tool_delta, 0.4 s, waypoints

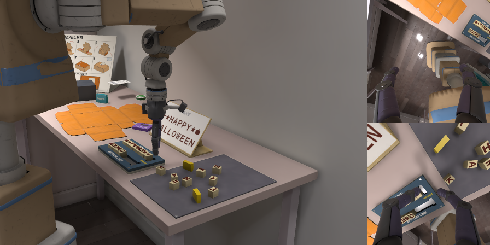R -74 455 1116, -1 100 -1, -3 -1 -100, 35, tips 0 -26 146, 0 26 147. L -518 147 1273, 0 100 0, 90 0 -44, 126, tips 0 75 146, 0 -74 147. Base. Camera 515, 0 32 95, 100 -1 0

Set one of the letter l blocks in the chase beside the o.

R593545504500500407500t500500501i500500500 L500500500500500500500 B500500500
